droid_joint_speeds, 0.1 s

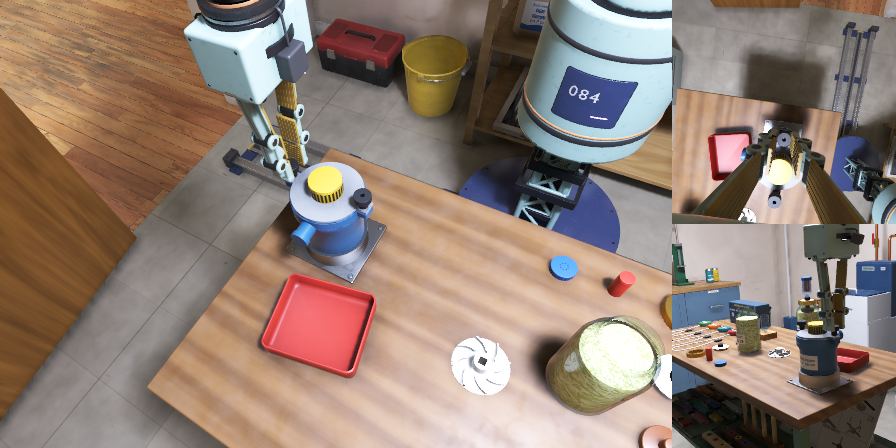R joints 31 35 112 0 33 -122, 631 -360 988, 0 0 -100, -100 -1 0, 25. Torso joints 157. Camera 955 -18 1481, -43 -36 -83, -51 85 -11

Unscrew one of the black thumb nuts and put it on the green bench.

[0.02, -0.01, -0.01, 0.08, 0.02, -1.65, 1.00, 0.000]
